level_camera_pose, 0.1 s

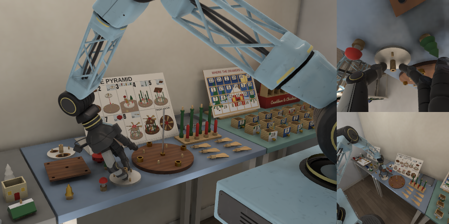R -132 498 931, 50 86 4, 1 -6 100, 31, tips 0 -28 176, 30 118 163, 0 26 178, -30 118 163. Camera 534, 1 30 95, 100 -3 0
R467625483550586504501494600031t500500500i500500500m500500500r500500500

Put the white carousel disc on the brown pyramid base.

R467624483550587504501494600026t500504500i500506494m500496500r500507494
